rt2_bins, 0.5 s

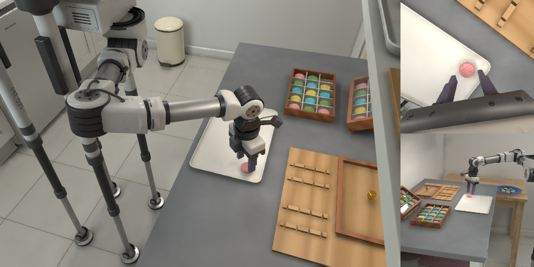R 659 -151 43, 6 5 -100, 71 -70 0, 49. Base. Camera 738 -783 758, -24 68 -69, 95 31 -2

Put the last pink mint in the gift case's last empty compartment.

0 127 127 123 128 128 128 142 128 128 128
